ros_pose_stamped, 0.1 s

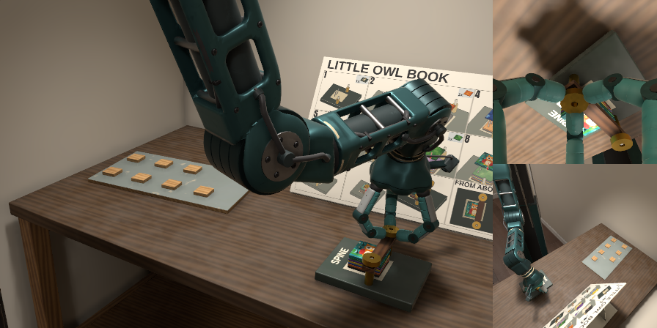R 506 60 902, -3 0 -100, -70 -72 3, 21, tips 0 -19 136, 15 9 135, -17 10 136. Base. Camera -89 -414 1330, 51 77 -39, 84 -55 2
pose: {position: {x: 0.5059, y: 0.0600, z: 0.9017}, orientation: {x: 0.927, y: -0.376, z: -0.014, w: 0.008}}
gripper: {position: 0.0210}
thumb: {thumb_x: 0.0000, thumb_y: -0.0194, thumb_z: 0.1359}
index: {index_x: 0.0155, index_y: 0.0089, index_z: 0.1355}
middle: {middle_x: -0.0166, middle_y: 0.0096, middle_z: 0.1359}
base: {forward: 0.0000, left: 0.0000, turn_left: 0.000}

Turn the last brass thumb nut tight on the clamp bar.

pose: {position: {x: 0.5063, y: 0.0591, z: 0.9026}, orientation: {x: 0.840, y: -0.542, z: -0.005, w: 0.005}}
gripper: {position: 0.0064}
thumb: {thumb_x: 0.0000, thumb_y: -0.0142, thumb_z: 0.1329}
index: {index_x: 0.0096, index_y: 0.0050, index_z: 0.1314}
middle: {middle_x: -0.0094, middle_y: 0.0060, middle_z: 0.1310}
